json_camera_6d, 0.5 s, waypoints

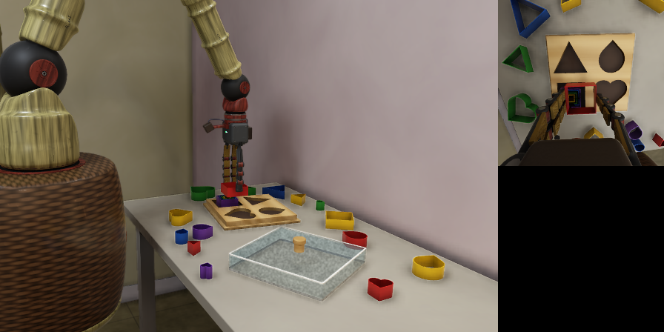R -42 47 1384, -1 98 22, 35 21 -91, 63. Base. Camera 446, 2 -97 -22
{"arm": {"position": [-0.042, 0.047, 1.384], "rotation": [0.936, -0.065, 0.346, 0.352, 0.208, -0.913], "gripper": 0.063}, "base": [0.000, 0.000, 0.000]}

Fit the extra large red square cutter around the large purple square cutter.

{"arm": {"position": [-0.066, 0.051, 1.407], "rotation": [0.937, -0.060, 0.344, 0.349, 0.215, -0.912], "gripper": 0.062}, "base": [0.000, 0.000, 0.000]}
